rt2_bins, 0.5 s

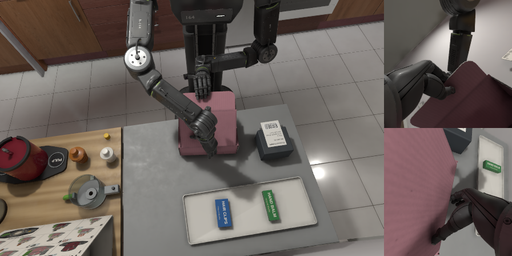R 542 -33 98, -24 -50 -83, 37 75 -55, 81, tips 12 -11 103, 18 89 104, 4 90 106, -11 90 102, -24 88 85. L 407 -37 227, 96 3 -27, -27 12 -96, 0, tips 13 -30 104, 18 -41 105, 3 -41 102, -10 -39 102, -23 -40 92. Base. Camera 936 -32 982, -47 -4 -88, 1 100 -5

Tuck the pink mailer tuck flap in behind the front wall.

0 129 128 128 126 132 132 0 128 128 128 128 128 128 128 128 128 128 128 128 128 128 128 128 128 117 129 78 128 255 128 128 128 128 128 128 128 128 128 128 128 128 128 128 128 128 128 128
